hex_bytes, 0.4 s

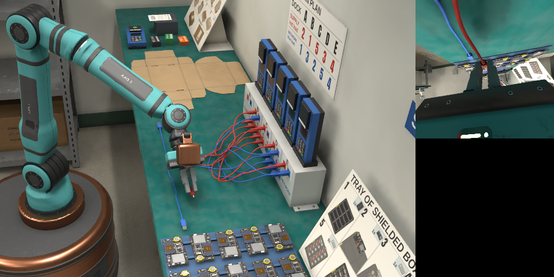R -18 1032 1210, 24 66 -71, 95 0 32, 12. Base. Camera 1098, 2 57 82, 100 -3 0

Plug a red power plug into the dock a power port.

79BA273BF57C80F5C6FFF800800800
